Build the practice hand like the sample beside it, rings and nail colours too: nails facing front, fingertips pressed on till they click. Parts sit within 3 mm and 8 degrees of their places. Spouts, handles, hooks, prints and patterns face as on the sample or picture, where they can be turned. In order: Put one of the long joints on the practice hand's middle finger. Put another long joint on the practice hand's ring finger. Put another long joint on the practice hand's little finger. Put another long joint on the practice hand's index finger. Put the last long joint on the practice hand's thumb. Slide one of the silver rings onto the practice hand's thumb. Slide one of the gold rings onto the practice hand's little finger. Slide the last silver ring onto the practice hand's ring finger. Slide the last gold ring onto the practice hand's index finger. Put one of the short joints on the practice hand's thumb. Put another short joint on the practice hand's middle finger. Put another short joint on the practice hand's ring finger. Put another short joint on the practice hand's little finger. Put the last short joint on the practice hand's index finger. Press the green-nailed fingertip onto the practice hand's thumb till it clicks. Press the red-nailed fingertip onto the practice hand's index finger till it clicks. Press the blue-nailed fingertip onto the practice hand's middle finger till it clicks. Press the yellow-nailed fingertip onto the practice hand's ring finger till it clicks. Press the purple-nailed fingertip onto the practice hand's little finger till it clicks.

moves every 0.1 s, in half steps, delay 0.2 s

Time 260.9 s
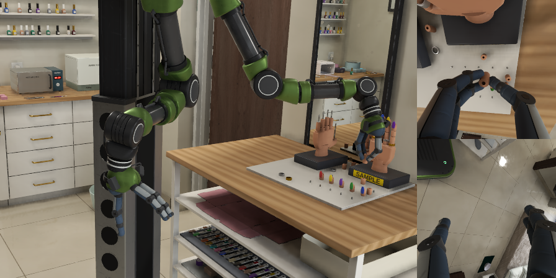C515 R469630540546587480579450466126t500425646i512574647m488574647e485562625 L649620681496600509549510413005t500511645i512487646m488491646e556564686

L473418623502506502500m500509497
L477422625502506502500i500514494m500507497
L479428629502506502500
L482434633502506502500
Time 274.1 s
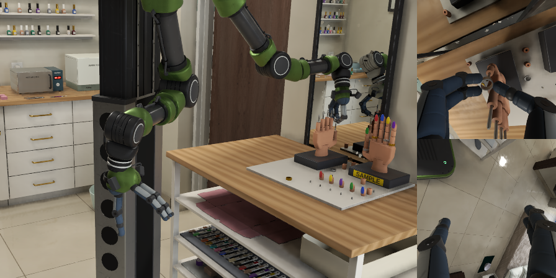C515 R469630540546587480579450466126t500425646i512574647m488574647e485562625 L641611753497598518514519403016t500519629i512485630m488486630e567551715

hold
L496496498
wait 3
L498514498498500498500
L498532496
L498544496
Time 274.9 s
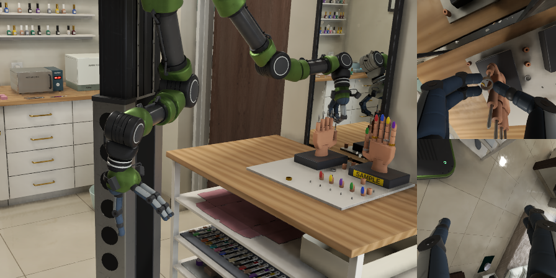C515 R469630540546587480579450466126t500425646i512574647m488574647e485562625 L641611753497598518514519403016t500519629i512485630m488486630e566551715

L498544496500500498500
L498534496
L498524496
L498512498
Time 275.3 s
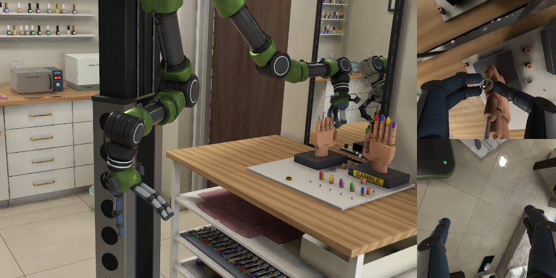C515 R469630540546587480579450466126t500425646i512574647m488574647e485562625 L641618752498598517514518403016t500519629i512485630m488486630e567551715

L496506500
L496502504
L497500506
L496500504
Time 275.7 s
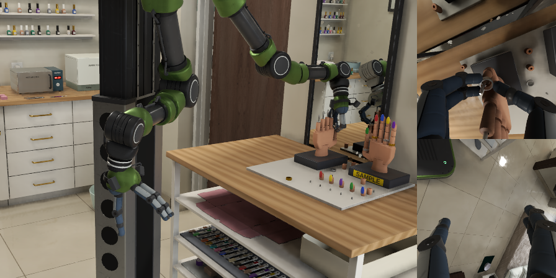C515 R469630540546587480579450466126t500425646i512574647m488574647e485562625 L641621752498598518514518403016t500519629i512485630m488486630e567551715

L496502502
L496504500498500500500
L498508498496500502500
L498514498494498505500
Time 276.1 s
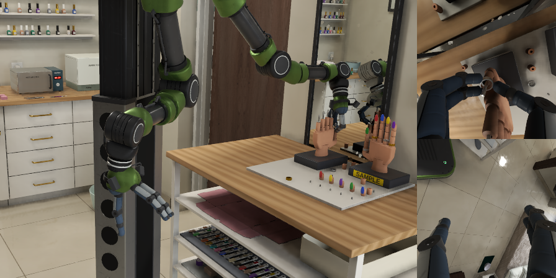C515 R469630540546587480579450466126t500425646i512574647m488574647e485562625 L641621753498598518514518403016t500519629i512485630m488486630e567550715

L500520498493498507500
L500526498493498507500
L498530498492500505500
L498528498
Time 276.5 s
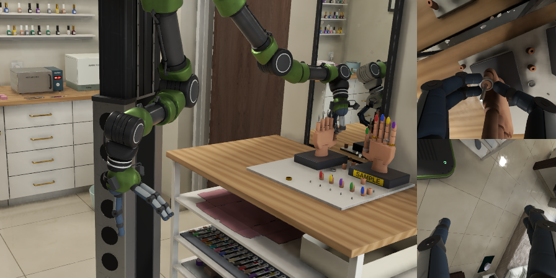C515 R469630540546587480579450466126t500425646i512574647m488574647e485562625 L641624753495599514514515402016t500519629i512485630m488486630e570546718

L496522498496500502500
L496514498
L498506498
hold
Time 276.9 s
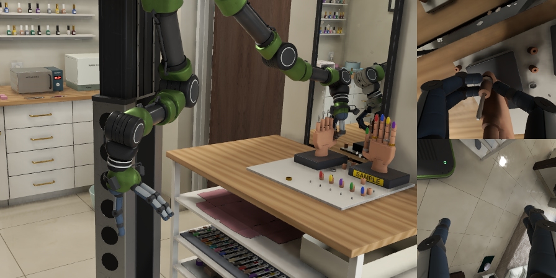C515 R469630540546587480579450466126t500425646i512574647m488574647e485562625 L641629753493599511514512402016t500519629i512485630m488486630e574542720

hold
hold
hold
Lm500500501
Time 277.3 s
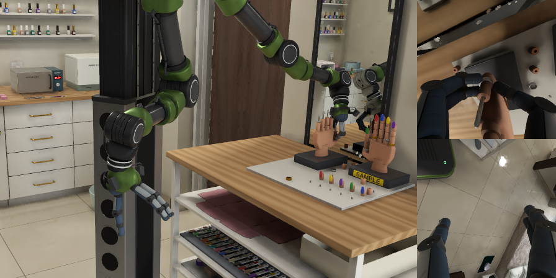C515 R469630540546587480579450466126t500425646i512574647m488574647e485562625 L641629753493599511514512402016t500519629i512485630m488486630e574541721

Lt500501500i500501500m500501500
Lt500502500i500498500m500498500
Lt500503500i500497500m500497499
Lt500504500i500495500m500495500
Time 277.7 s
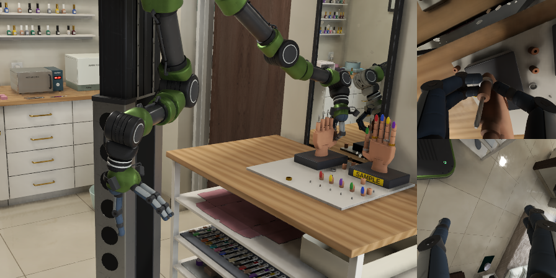C515 R469630540546587480579450466126t500425646i512574647m488574647e485562625 L641629753493599511514512402017t500520629i512485630m488486631e574541721

Lt500508500i500491500m500490500
Lt500508500i500489500m500489500
Lm500491500
hold
